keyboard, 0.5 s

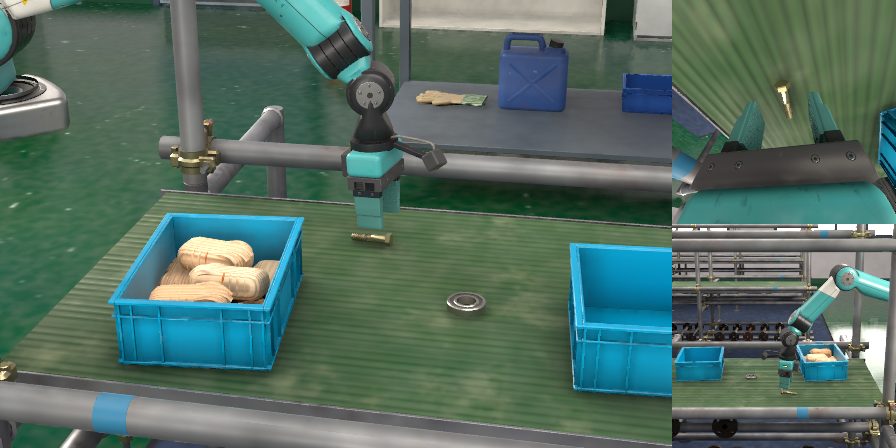R 52 646 1525, 6 100 -3, -40 -1 -92, 55. Camera 698, -1 40 92, 100 2 0

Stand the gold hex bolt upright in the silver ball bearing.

> d13 r12 s9 i7 q1 j17 z3
